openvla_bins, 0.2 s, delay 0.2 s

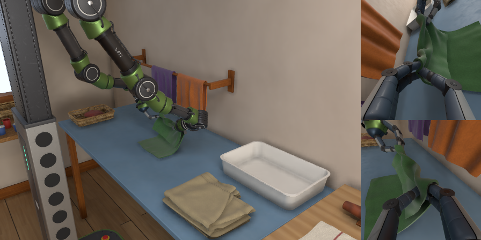R -2 36 1705, -12 9 99, 96 -25 14, 0, tips 0 -6 146, 12 3 148, -12 4 147. L -119 -27 1852, 82 54 -19, -57 80 -17, 0, tips 0 4 141, 12 -6 144, -12 -5 144. Base. Camera 811, -3 -93 -38

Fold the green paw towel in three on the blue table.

120 131 122 128 128 128 0 128 128 128 128 128 128 128 128 128 120 131 122 128 128 128 0 128 128 128 128 128 128 128 128 128 138 128 128
